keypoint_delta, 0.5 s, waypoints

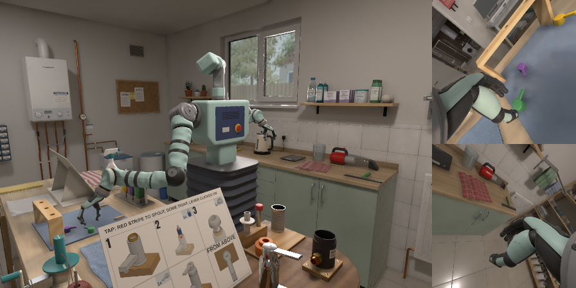R 380 281 1817, 0 100 0, 100 0 -1, 40, tips 12 13 104, 18 66 105, 3 66 105. L -543 508 1030, 0 100 0, 76 0 65, 39, tips 12 -13 104, 18 -65 106, 4 -65 105. Base. Camera 571, 0 17 99, 100 1 0

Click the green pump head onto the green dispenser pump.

R500500500495500500504500500t500500500i500500500m500500500 L498540499504501503497501498t500500500i501500500m500500500 B500500500
